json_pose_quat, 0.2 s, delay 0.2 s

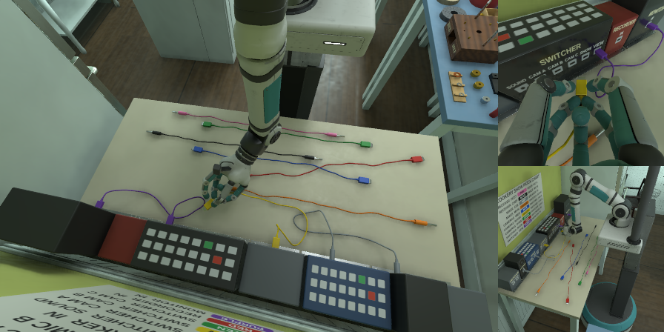R 552 -121 92, 68 -46 -57, -72 -23 -66, 22, tips 0 -28 146, 27 -9 147, 5 7 145, 12 -17 93, -8 -3 145. Base. Camera 707 59 735, -39 -15 -91, -22 97 -7
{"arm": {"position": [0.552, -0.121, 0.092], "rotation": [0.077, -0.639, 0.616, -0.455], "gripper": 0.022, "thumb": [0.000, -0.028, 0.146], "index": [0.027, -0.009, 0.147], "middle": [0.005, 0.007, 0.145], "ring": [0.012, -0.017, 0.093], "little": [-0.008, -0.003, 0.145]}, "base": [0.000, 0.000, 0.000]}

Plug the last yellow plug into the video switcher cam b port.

{"arm": {"position": [0.555, -0.124, 0.088], "rotation": [0.145, -0.725, 0.513, -0.436], "gripper": 0.008, "thumb": [0.000, -0.028, 0.147], "index": [0.027, -0.009, 0.146], "middle": [-0.002, 0.001, 0.140], "little": [-0.001, 0.003, 0.140]}}
